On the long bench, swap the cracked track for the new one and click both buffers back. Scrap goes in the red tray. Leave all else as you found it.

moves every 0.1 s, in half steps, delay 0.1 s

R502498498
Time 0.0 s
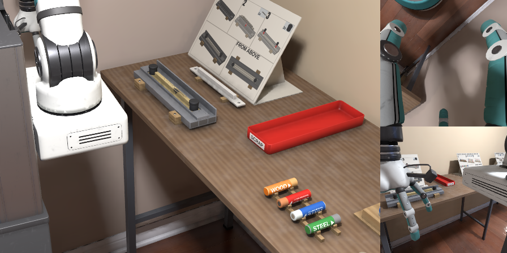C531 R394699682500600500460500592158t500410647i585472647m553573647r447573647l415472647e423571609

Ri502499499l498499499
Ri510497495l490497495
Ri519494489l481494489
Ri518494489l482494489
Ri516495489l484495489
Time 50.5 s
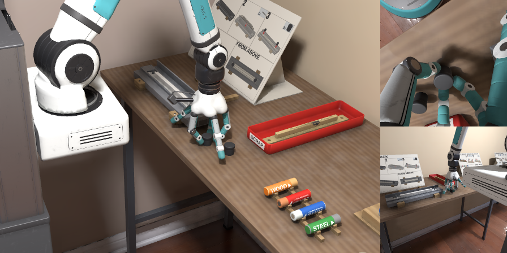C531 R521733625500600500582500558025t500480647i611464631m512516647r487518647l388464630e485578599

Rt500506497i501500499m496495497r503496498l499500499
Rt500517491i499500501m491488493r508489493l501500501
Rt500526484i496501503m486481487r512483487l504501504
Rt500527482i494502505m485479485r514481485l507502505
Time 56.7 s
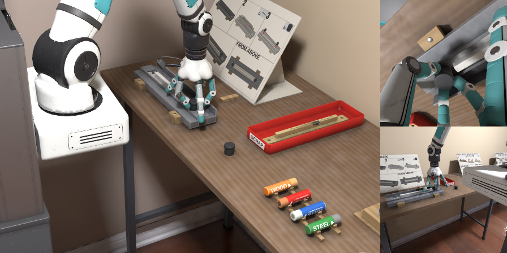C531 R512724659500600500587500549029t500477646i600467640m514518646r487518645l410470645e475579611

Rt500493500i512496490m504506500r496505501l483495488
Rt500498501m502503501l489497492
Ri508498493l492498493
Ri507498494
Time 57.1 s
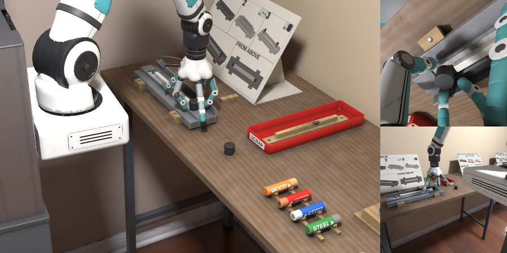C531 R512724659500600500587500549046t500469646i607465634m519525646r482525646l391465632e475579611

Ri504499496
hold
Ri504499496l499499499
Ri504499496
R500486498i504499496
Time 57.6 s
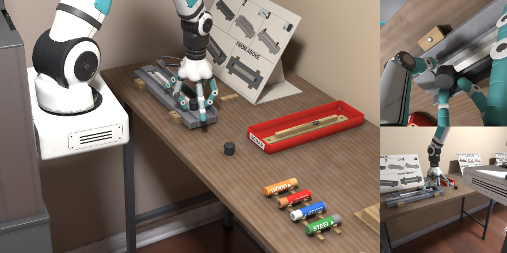C531 R512724659500600500587500549046t500469647i609465633m519526647r482525646l388463629e475579611

R500466498i504499496
R507454484i504499496
R519454457i504499496
R532466433
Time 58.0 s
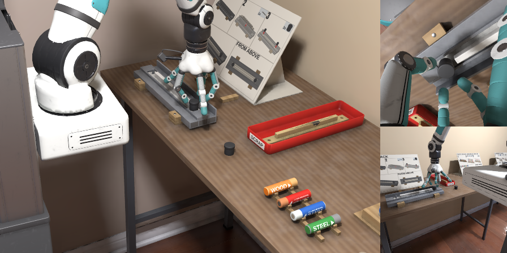C531 R514717657500600500587500549046t500469647i609465632m519526647r482525646l387463629e473576608

R540484421
R542496415
R542498415
R542498413
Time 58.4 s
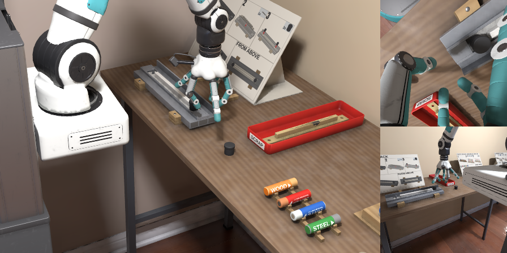C531 R522714640499600501587500549046t500469647i609465632m519526647r482525646l387463629e474572598

R544500412
R542506415
R541514419
R532522433
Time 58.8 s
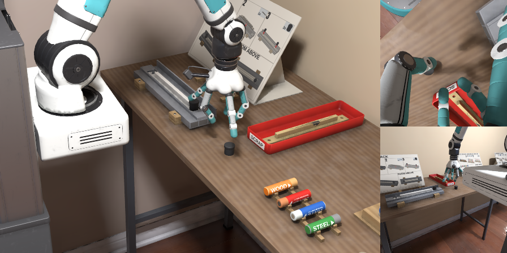C531 R532715621499600501587500549046t500469647i609465632m519526647r482525646l387463629e478571591

R519528459
R510522479
R502510491
hold
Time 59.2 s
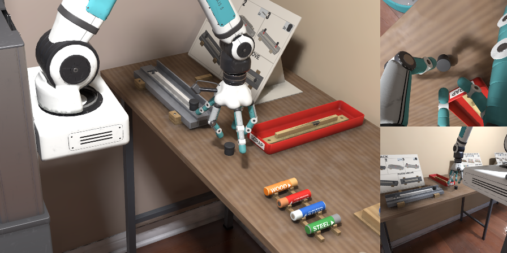C531 R536720614499600500587500549046t500469647i609465632m519526647r482525646l387463629e484574588

hold
hold
R500518498
R500536498
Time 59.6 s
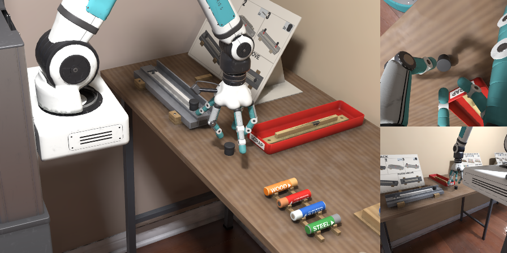C531 R536720614500600500587500549046t500469647i609465632m519526647r482525646l387463629e484574588

R498542498
R498536498
R498532498
R500528498
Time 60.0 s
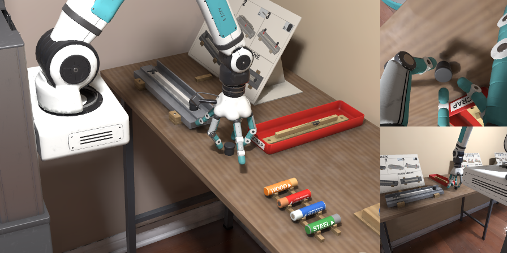C531 R536729614499600500587500549046t500469647i609465632m519526647r482525646l387463629e489578591

R499518496
hold
hold
hold
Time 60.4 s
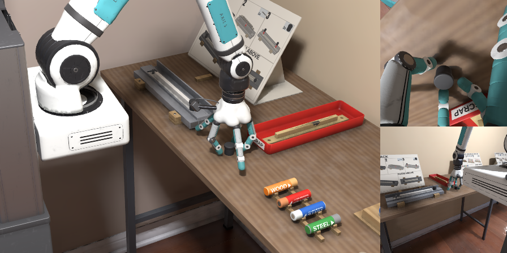C531 R536733614500600500587500549046t500469647i609465632m519526647r482525646l387463629e492581592

R498498498t500504500m497497500r501498501
Rt500507500m495494500r504495501
Rt500510500m494492500r505493500
R500498498t500511500m493491500r507491500
Rt500505500m497495500r504495500
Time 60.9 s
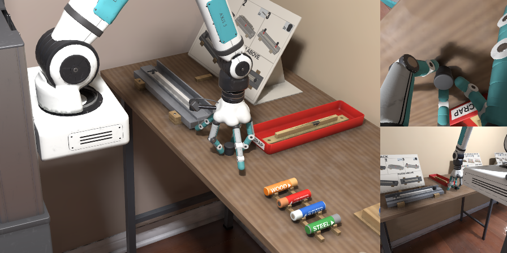C531 R536733614500600500587500549034t500476647i609465632m515521647r485521647l387463629e492581592

Rt500505500m496495500r504495500
Rt500506497i503499497m496495497r503495497l501501501
Rt500516491i501499499m491488492r508488492l504502504
Rt500522485i497500502m488483487r512484487l506502505
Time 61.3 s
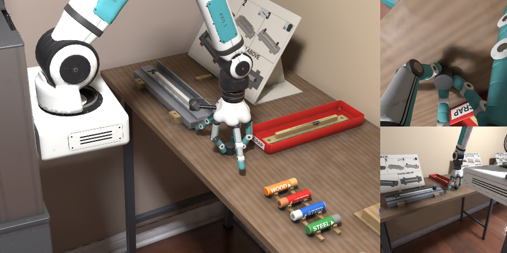C531 R536733614500600500587500549023t500481648i609465633m512516648r488516648l388463629e492580592

Rt500519488i495501504m490486490r511486490l506502505
Ri494502505m489485489l506502505
Rt500521486i496501503m487482487r513484488l506502505
Rt500517490i497501502m490486490r510488491l506502504
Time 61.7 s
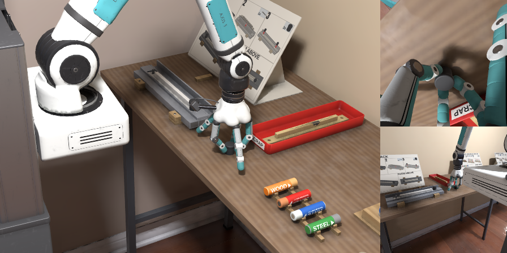C531 R536733614500600500587500549021t500483646i603466638m511516647r488515646l394466635e492581592

R500486498r510488492l506502504
R500466498t500516490l506502504
R497442503t500517490i498501501r511488491l507502504
R490424510i497501502m489485490l507502504
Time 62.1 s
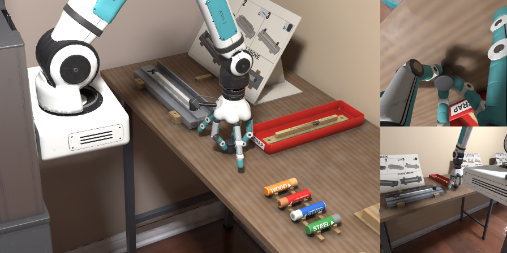C531 R536729614500600500587500549021t500483646i600467640m511516646r488515646l401468640e490579591

R482424529t500519488i497501502m489484489r512486490l506502503
R469442554t500520487i497501502m488483488r512485489l505502503
R459466573t500522485i498501501m486481486r514483487
R457486580t500525483m485479484r515481485
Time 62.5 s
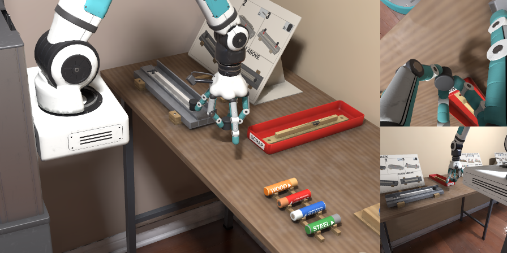C531 R532715621500600500587500549021t500483646i596468642m511516646r489515646l409470644e478571590

R455494582
R455498582i498501501
R453498580r516481485
R453498580
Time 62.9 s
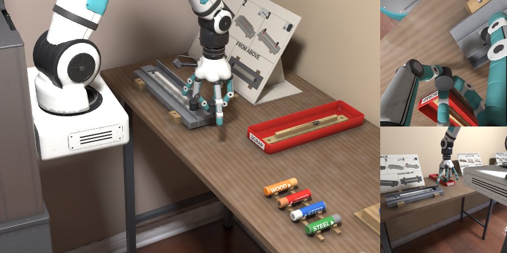C531 R523713639500600500587500549020t500484645i595469643m511516646r489515646l411471645e474571597

R455498580i498501501m484479484
R455498580
R455498582
R453498582i498500501r516482485
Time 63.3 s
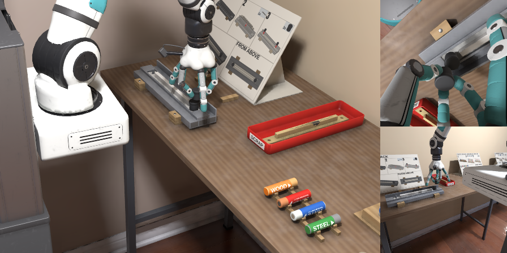C531 R513713657500600500587500549020t500484645i592470644m511516646r489515646l411471645e470573605

R453498580
R455498580
R455498580
R455498582
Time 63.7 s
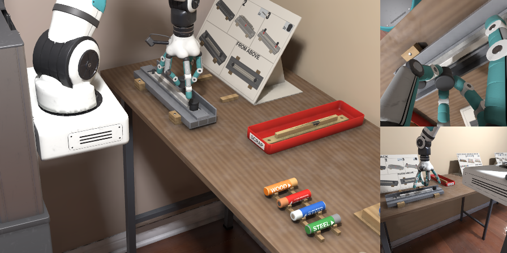C531 R502713676500600500587500549020t500484645i591470645m512516646r489515646l411471645e467577614

R455498582
R455498580
R453496580
R453496580
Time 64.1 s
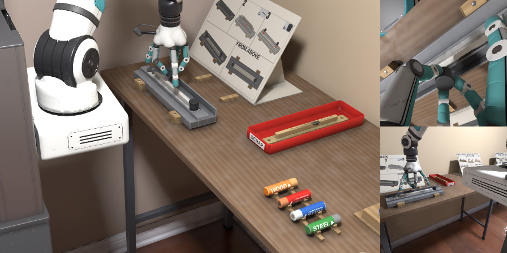C531 R493713694500600500587500549020t500484645i591470645m512516646r489515646l411471645e463583623

R455500580
R458504577
R465512561
R477520536
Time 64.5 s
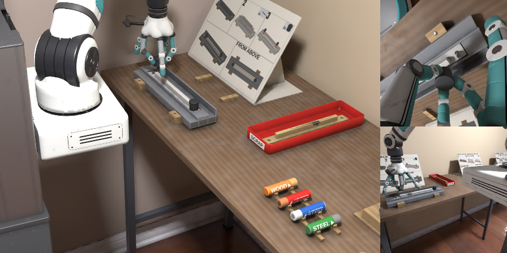C531 R483714712500600500587500549020t500484645i591470645m512516646r489515646l411471645e459591633

R489520515
hold
hold
hold
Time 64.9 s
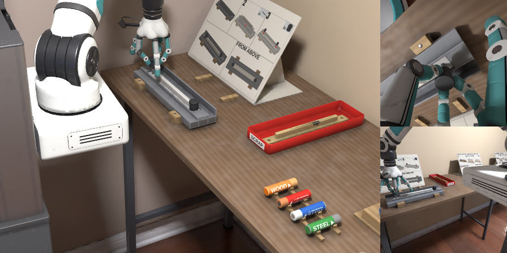C531 R480718718500600500587500549020t500484645i591470645m512516646r489515646l411471645e458595637

R499502496
R497508497
R497510497
R500510498t500524484m483479483
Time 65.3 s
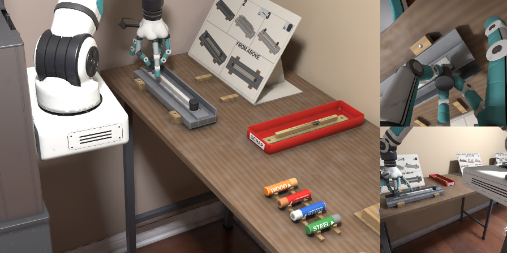C531 R480718717500600500587500549020t500484645i591470645m512516646r489515646l411471645e458596637

R500510498
R499508496
R499504496
hold
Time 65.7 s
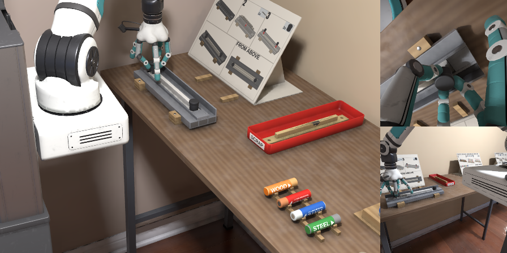C531 R480721717500600500587500549020t500484646i591470645m511516646r489515646l411471645e459597638

hold
hold
R500504498
R500512498
R498514498
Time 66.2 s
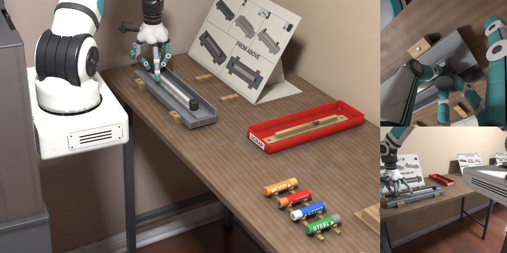C531 R480722717500600500587500549020t500484646i591470645m511516646r489515646l411471645e459597638

R497510497
R499506496
R499508496
Rr517483486
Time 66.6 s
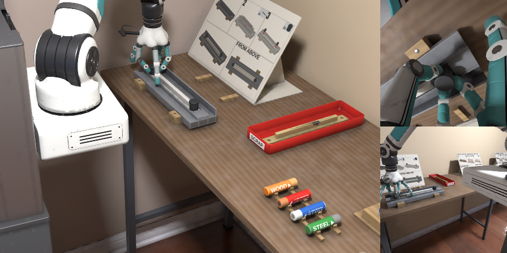C531 R480724717500600500587500549020t500483646i591470645m511516646r489515646l411471645e459599639

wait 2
R500502498
R500498498
R499496496
R499492496
hold
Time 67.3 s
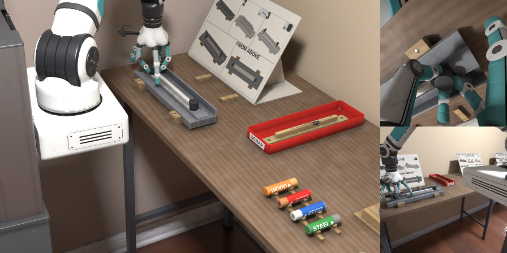C531 R480724717500600500587500549020t500483646i591470645m511516646r489515646l411471645e459599639

R500492498
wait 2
Rt500513493m491489493r509491494
Rt500501500m500499500r500499500
Rt500499500m500501500r500501500
Rm500500499r500501499
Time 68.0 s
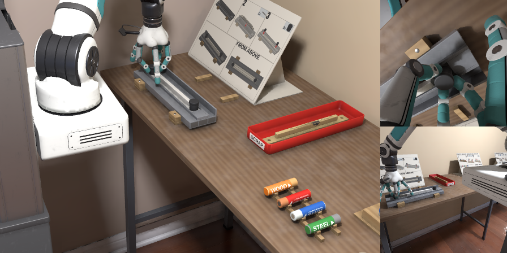C531 R480724717500600500587500549023t500482647i591470645m512516647r488516647l411471645e459598639

Rt500500499m500500499
Rt500500499m500501499r500501499
Rt500496499i501500499m502504500r498503500l498499499
Rt500491499i511496493m505507500r495507500l488496493
Rt500488499i516495490m506508500r494508500l484495490
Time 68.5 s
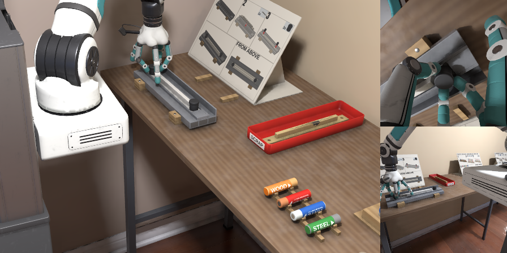C531 R480723718500600500587500549030t500478646i591470644m514519646r486519646l409471645e459598639

Rt500493500i513496492m504505500r496505500l484495489
Rt500497501i512496491m502502500l488496491
Rt500500501i508498493l492497493
Rl495498496
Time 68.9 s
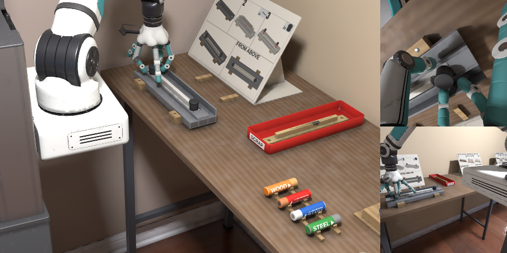C531 R480724718500600500587500549046t500469646i608465633m518525647r482525646l391465633e459598639

Ri503499497
hold
Rl499500499
hold
R497484497t500496500m502503500r498503500
R497460497t500493500m504506500r495506500
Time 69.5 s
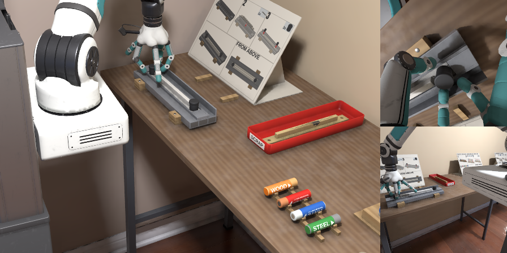C531 R480724717500600500587500549046t500469646i612464629m518525647r482525646l387464629e459598639

R500434498t500491500m505507500r495507500
R500414498
R499414496
R499430496
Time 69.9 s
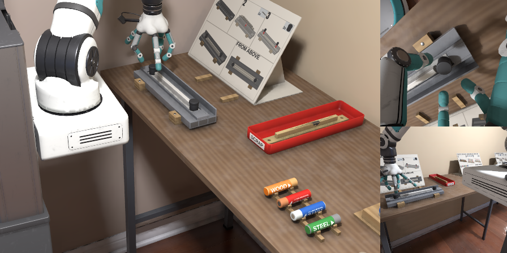C531 R480711717500600500587500549062t500460647i612463629m523532647r477531646l387463629e458592634

R500456498
hold
R500494498
hold
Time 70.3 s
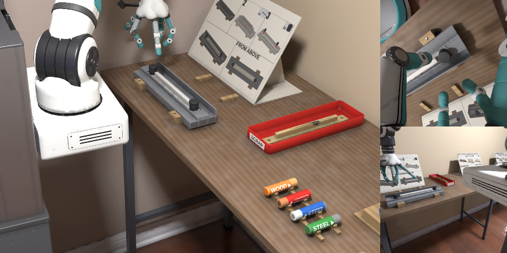C531 R480701717500600500587500549065t500459647i612463629m524533647r477532646l387463629e457588631

hold
hold
hold
hold
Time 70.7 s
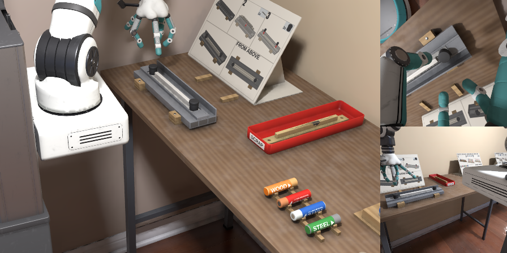C531 R480701717500600500587500549065t500459647i612463629m524533647r477532646l387463629e457588631

hold
hold
hold
hold
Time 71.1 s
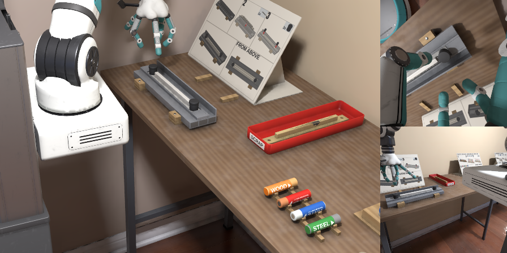C531 R480701717500600500587500549065t500459647i612463629m524533647r477532646l387463629e457588631

done
